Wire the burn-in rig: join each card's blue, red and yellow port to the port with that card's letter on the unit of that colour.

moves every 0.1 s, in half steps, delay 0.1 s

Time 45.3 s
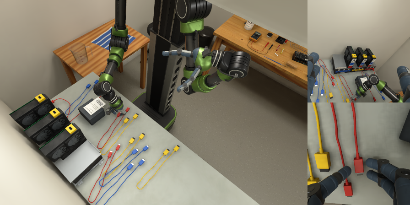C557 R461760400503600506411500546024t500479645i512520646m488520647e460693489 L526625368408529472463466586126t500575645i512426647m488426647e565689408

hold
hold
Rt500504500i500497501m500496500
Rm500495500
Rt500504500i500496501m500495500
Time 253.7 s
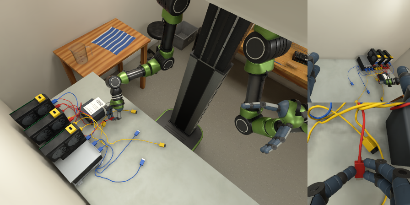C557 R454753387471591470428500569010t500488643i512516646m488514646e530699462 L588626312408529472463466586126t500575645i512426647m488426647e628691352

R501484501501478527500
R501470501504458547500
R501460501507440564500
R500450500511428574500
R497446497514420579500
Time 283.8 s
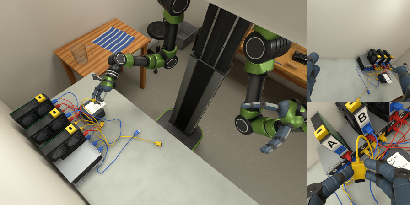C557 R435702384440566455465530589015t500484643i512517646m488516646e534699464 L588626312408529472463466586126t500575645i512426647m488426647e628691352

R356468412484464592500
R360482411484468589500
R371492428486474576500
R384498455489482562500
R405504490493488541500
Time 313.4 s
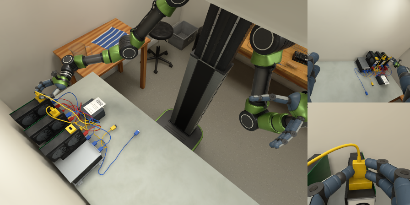C557 R367702390428508431430491571015t500485644i512519646m488517646e475672453 L590616313408529472463466586126t500575645i512426647m488426647e628680352

R501516501500500494500
R501504501497500494500t500530482i500475489m500472487
R503496503497500497500
R503494503
Rt500531482i500474489
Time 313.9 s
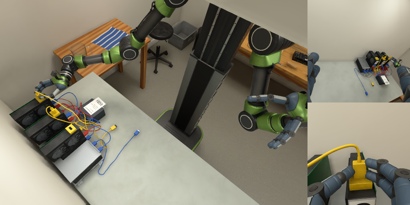C557 R367702390428509431430493572015t500485644i512518646m488517647e477674454 L588616312408529472463466586126t500575645i512426647m488426647e628681352

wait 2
Rt500527485i500478491m500475489
Rt500528485i500477491m500474489
Rt500523489i500482493m500479492
Rt500508497i500493498m500493498
Rt500499500i500501500m500501500
Rt500498500i500502500m500502500
R501496501t500497500i500503500m500503500
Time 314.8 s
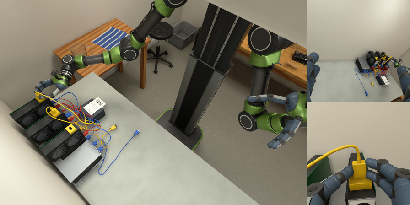C557 R367702390428509431430493572020t500483645i512520646m488519647e478674454 L588616313409529472463466586126t500575645i512426647m488426647e628680352

Rt500497500i500504500m500504500
Ri500503500
Rt500498500i500500499
Rt500497500i500499500
Ri500500501
R503498503t500497501i500500501
R508494508
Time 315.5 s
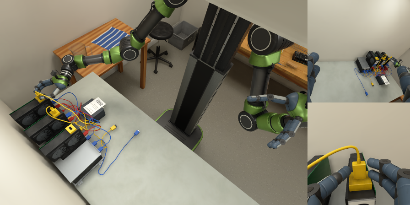C557 R367701390428509431430493571028t500478645i512522646m488523647e478674454 L588616312408529472463466586126t500575645i512426647m488426647e628680352

R517488517t500500501m500499500
R534476528
R554464540503500497500t500501500
R588466542506500492500
R620478538508500486500
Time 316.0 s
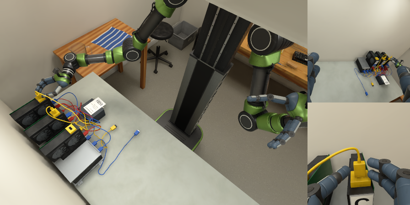C557 R371699393428509431430493571028t500477646i512522647m488522647e483677455 L588616312409530472463466586126t500575645i512426647m488426647e628680352

R650500528513502479500
R667516520517502475500
R675530509520502469500
R677538499520502463500
R674546487523500458500
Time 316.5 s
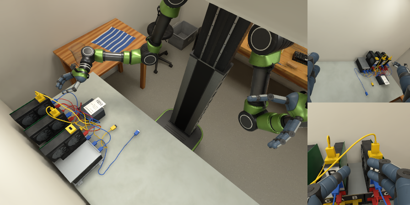C557 R400700399430527434431497572028t500477646i512522647m488522647e515688459 L588616313408529472463466586126t500575645i512426647m488426647e628680352

R670552477523498455500
R664558466527494453500
R660564456528490452500
R654570445531488452500
R650576438533484451500
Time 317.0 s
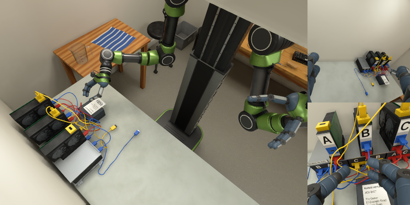C557 R429710394442554439430505571028t500477646i512522647m488522647e532689462 L588616312408529472463466586126t500575645i512426647m488426647e628680351

R646580434537484452500
R641582429540482452500
R640586431545482455500
R639592432550482456500
R634600436554484458500
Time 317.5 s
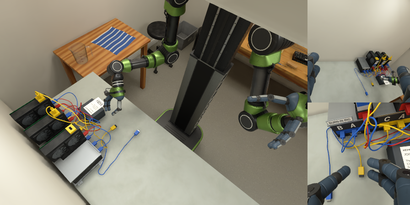C557 R457726381469582451426511566028t500477646i512522647m488522647e535689465 L588616312408529472463466586126t500575645i512426647m488426647e628680351

R630606441558486459500
R622614449564490462500
R612614459566492465500
R589598470559494472500
R565572480545496480500
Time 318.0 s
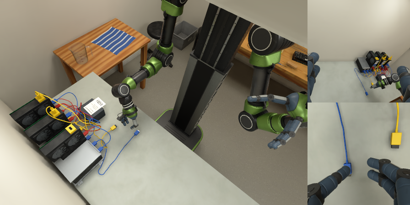C557 R482747370496599485423506563028t500477646i512522647m488522647e525689457 L588616312409529472463466586126t500575645i512426647m488426647e628680351

R541542490528498489500
hold
hold
R503502503
hold
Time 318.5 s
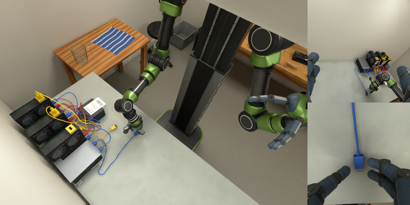C557 R491756368505600506422500562028t500477646i512522647m488522647e520688448 L588616312408529472463466586126t500575645i512426647m488426647e628680352

hold
R496518501500502500500
R496534501499504499500
R497544503
R497542503
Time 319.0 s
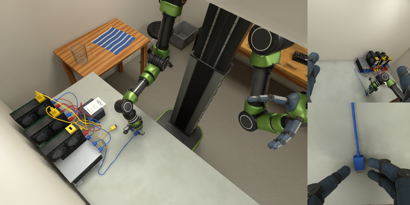C557 R491759368505600506422500563028t500477646i512522647m488522647e520688448 L588616312408529472463466586126t500575645i512426647m488426647e628680352

R499530504
hold
R500506503
Rt500505500i500496501m500494500
Rt500506500
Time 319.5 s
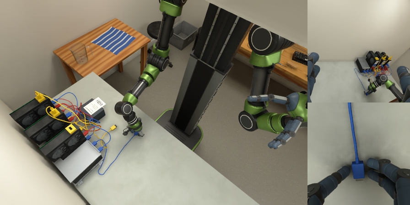C557 R490763368505600505423500564027t500477646i512522646m488522647e519688447 L589616313408529472463466586126t500575645i512426647m488426647e628680352

Ri500496500m500493499
Rt500505499i500495500m500495499
Rt500501499i500495500m500498499
hold
Ri500496501
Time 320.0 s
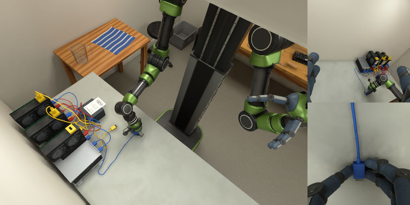C557 R490763368505600505423500564018t500483646i512518646m488516647e519688447 L588616312408529473463466586126t500575645i512426647m488426647e628680352

Ri500496500m500499500
Rt500500501i500495500
R503506503t500507498i500495499m500494498
Rt500520491i500486494m500483493
Rt500532482i500477490m500475488
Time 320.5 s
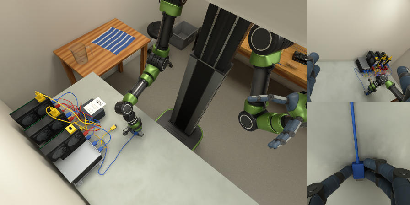C557 R490763368505600505423500564017t500482646i512516646m488516647e519688447 L588616312408529472463466586126t500575645i512426647m488426647e628680352

Rt500532480i500475488m500473486
R503496503i500474488m500472486
R503488503t500530482
R503474503
R500462503
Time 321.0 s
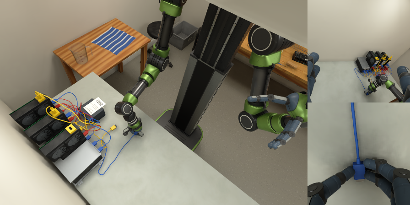C557 R490763368505600506423500564013t500486643i512516646m488515646e520688447 L588616312408529472463466586126t500575645i512426647m488426647e628680351

R500458503
R499460504
R500470503
hold
R500492503
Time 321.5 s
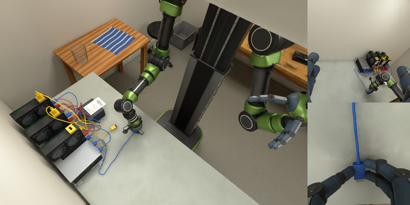C557 R490757368505600505423501564013t500486643i512516646m488515646e520688448 L588616312408529472463466586126t500575645i512426647m488426647e628680352

hold
hold
hold
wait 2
Rt500529483i500473487m500471485
R497500503
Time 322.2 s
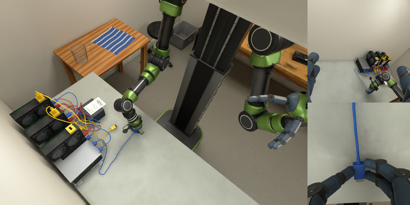C557 R490756368505600506423501564013t500486643i512516646m488515646e520688448 L588616312408529472463466586126t500575645i512426647m488426647e628680352

hold
hold
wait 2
R501490504496490507500
R501482504489480517500
R503466508477460534500
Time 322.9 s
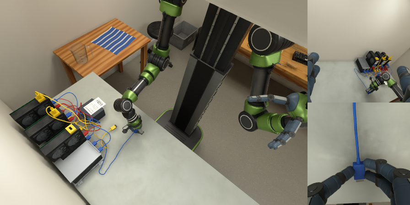C557 R490756368505600505423500563013t500485643i512516646m488515646e520688448 L588616312408529472463466586126t500575645i512426647m488426647e628680352

R503452508469442548500
R501438513465426561500
R500428514465418566500
R496424516467412569500
R490420516470410569500
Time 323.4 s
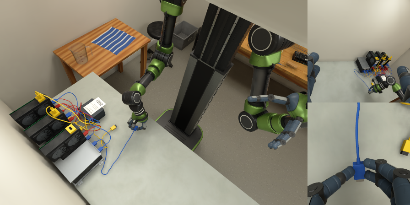C557 R490747369477596484407483533013t500485643i512516646m488515646e528689460 L588616312408529472463466586126t500575645i512426647m488426647e628680352

R479420513477408571500
R467420513483406574500t500529484
R453422513491406574500
R441426514499408575500
R428432513507408575500
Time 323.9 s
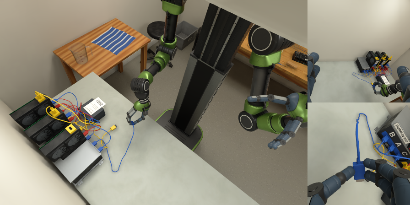C557 R484730370457572446423439479013t500485643i512516646m488515646e535688473 L588616312408529473463466586126t500575645i512426647m488426647e628680351

R417440510517408574500
R407448508525408571500
R400456504534408568500
R395464497544408561500
R394474493554410557500
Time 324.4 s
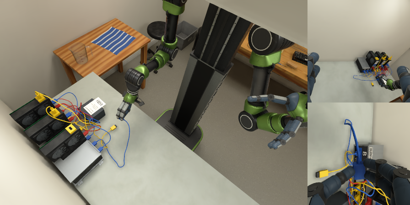C557 R469720371463561430476421444013t500485643i512516646m488515646e534689469 L588616312408529472463466586126t500575645i512426647m488426647e628680351

R394484484562410548500
R395492480568410540500
R400498476574412528500
R404502472578414518500
R411506470582418509500
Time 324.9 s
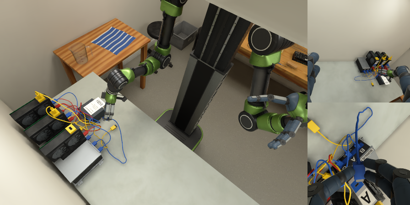C557 R450718368482578440539449423013t500485643i512516646m488515646e520689451 L588616312408529472463466586126t500575645i512426647m488426647e628680351

R418506472582426500500
R435504477571440494500t500528485m500470484
R453502484554456494500
R475500492533474496500
R487498499517486497500
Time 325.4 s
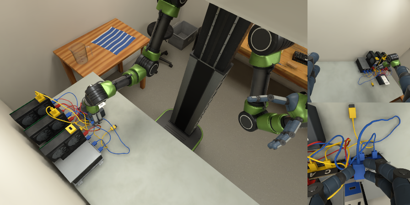C557 R435720363500598479574486434013t500485644i512516646m488515646e502680429 L588616312409529472463466586126t500575645i512426647m488426647e628680352

R496498501
hold
hold
hold
hold
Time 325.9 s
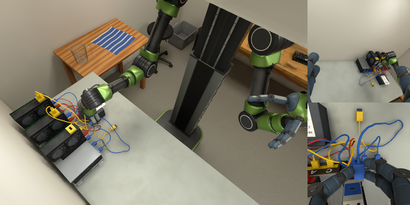C557 R434720363503599487578490438013t500485644i512516646m488515646e500677425 L588616312408529472463466586126t500575645i512426647m488426647e628680352

hold
R492500497
R482500490
R467504482499500501500
R460508477
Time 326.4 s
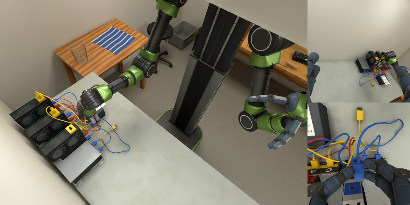C557 R432720362503599487578490438013t500485644i512516646m488515646e498676424 L588616312408529472463466586126t500575645i512426647m488426647e628680352

R463518483
R470526493
R482530504t500531482i500474488m500473487
R489526508
R494518508
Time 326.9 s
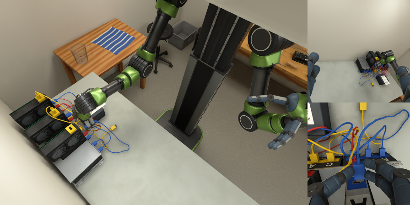C557 R426724359502599487578490438013t500485644i512516646m488515646e495674421 L588616312408529472463466586126t500575645i512426647m488426647e628680352

hold
hold
hold
hold
hold
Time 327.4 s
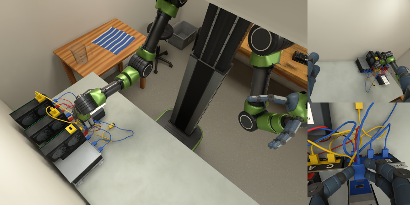C557 R426726360502599486578490438013t500485644i512516646m488515646e495674422 L588616312408529472463466586126t500575645i512426647m488426647e628680352

hold
hold
hold
hold
hold
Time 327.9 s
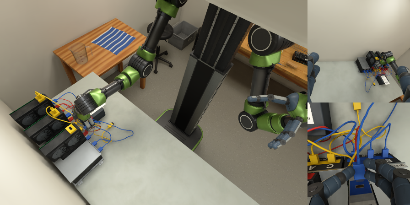C557 R426726360502599486578490438013t500485644i512516646m488515646e495674422 L588616312408529472463466586126t500575645i512426647m488426647e628680352

hold
hold
hold
hold
hold
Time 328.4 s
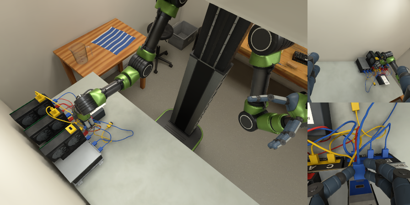C557 R426726360502599486578490438013t500485644i512516646m488515646e495674422 L588616312408529472463466586126t500575645i512426647m488426647e628680352

hold
hold
hold
hold
hold
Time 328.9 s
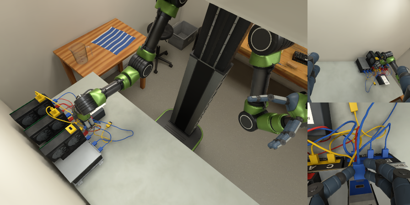C557 R426726360502599486578490438013t500485644i512516646m488515646e495674422 L588616312408529472463466586126t500575645i512426647m488426647e628680352

hold
hold
hold
hold
hold
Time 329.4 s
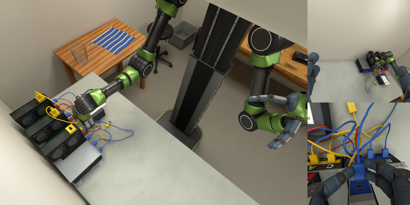C557 R426726360502599486578490438013t500485644i512516646m488515646e495674422 L588616312408529472463466586126t500575645i512426647m488426647e628680352

hold
hold
hold
hold
hold
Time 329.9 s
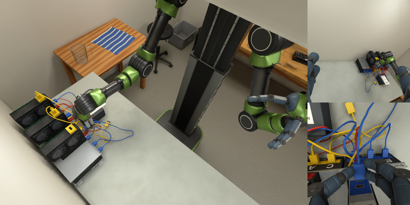C557 R426726360502599486578490438013t500485644i512516646m488515646e495674422 L588616312408529472463466586126t500575645i512426647m488426647e628680352

hold
hold
hold
hold
hold
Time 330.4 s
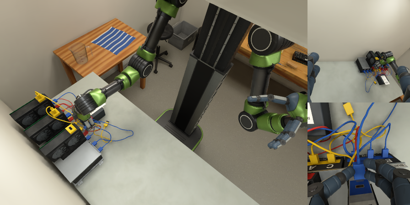C557 R426726360502599486578490438013t500485644i512516646m488515646e495674422 L588616312408529472463466586126t500575645i512426647m488426647e628680352

hold
hold
hold
hold
R499498501
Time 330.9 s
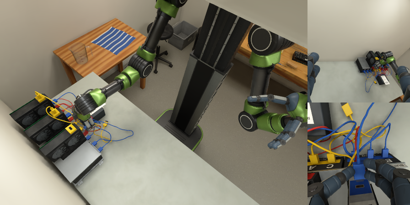C557 R426726360502599486578490438013t500485644i512516646m488515646e495674422 L588616312408529472463466586126t500575645i512426647m488426647e628680352

R494496497500502500500
R490496493499502499500
R486496489
R486498489
R489502492
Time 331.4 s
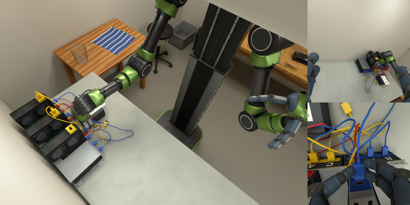C557 R424726358502599486577489437013t500485644i512516646m488515646e494673421 L588616312408529472463466586126t500575645i512426647m488426647e628680352

R492506494
R490504493
R487502490
R482500482499500501500
R475498475497500503500
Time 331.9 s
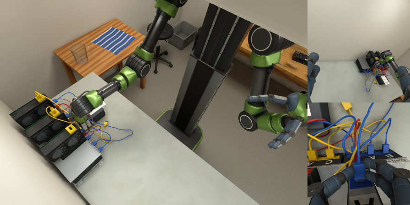C557 R423726357503599486577489437013t500486643i512517646m488516646e492671419 L589616313408529472463466586126t500575645i512426647m488426647e628680352

R475498475
R479498482
R493498496
R501498507500502500500
R503498508
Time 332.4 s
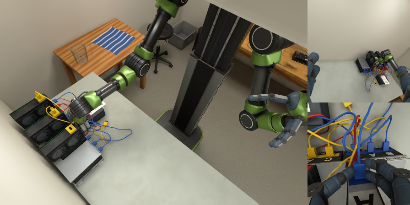C557 R422726355502599486577489438013t500486643i512517646m488516647e490668417 L589616313408529472463466587126t500575645i512426647m488426647e628680352

hold
R503498506
hold
hold
hold
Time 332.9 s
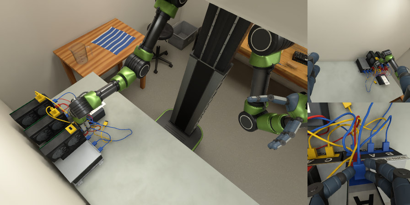C557 R422726355503599486577489437013t500486643i512517646m488516647e491670418 L588616312409529472463466586126t500575645i512426647m488426647e628680352

Rt500529483
Rt500521489i500480491m500480490
Rt500505498i500494497m500494497
Rt500493502i500504500m500505500
Rt500491502i500505500m500506500
Rt500490502i500505500m500506500
Rt500494501
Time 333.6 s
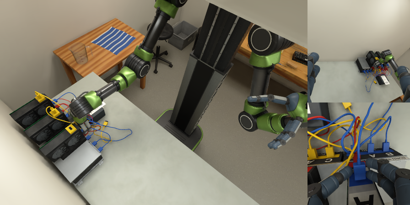C557 R422726356503599486577489437024t500479645i512520646m488520647e491670418 L588616312408529472463466586126t500575645i512426647m488426647e628680352

Rt500499500i500501500m500501500
Rt500501500
R501492504
R506482508
R516462518499500501500
R525446531497498503500t500495500i500505500m500505500
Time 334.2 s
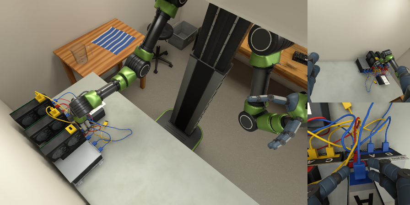C557 R422725356503599486577489437028t500477645i512522646m488522647e491670418 L588616312408529473463466586126t500575645i512426647m488426647e628680352

R545438551493494510500t500486500i500513500m500513500
R565442574486490517500t500485500i500515500m500515500
R588462596483486523500
R600486612483482525500
R602522613492478523500
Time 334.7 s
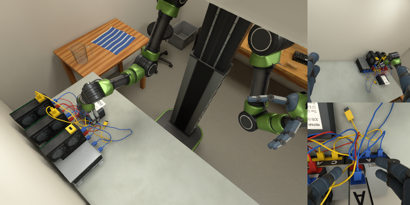C557 R432715367495598479581492441057t500462645i512536646m488537647e501680429 L588616312408529473463466586126t500575645i512426647m488426647e628680352

R595556603501476516500
R574594576514476506500
R549624547524474496500
R524642516533474490500
R507644493534476486500
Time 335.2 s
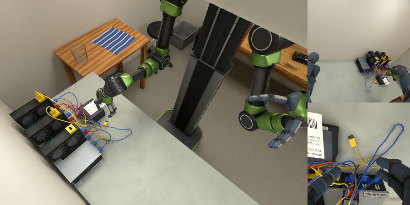C557 R447729382491598483589500455059t500461645i512538646m488538647e520688451 L589616313408529472463466586126t500575645i512426647m488426647e628680352

R499620484530480487500
R496590484523484489500
R497554492
hold
hold
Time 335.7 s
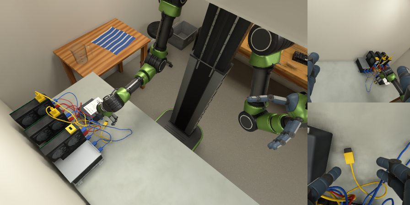C557 R447749380500600499594500465059t500461645i512538646m488538647e516687444 L588616312408529472463466586126t500575645i512426647m488426647e628680352

hold
hold
hold
R494520503501498499500
R492540503503494500500
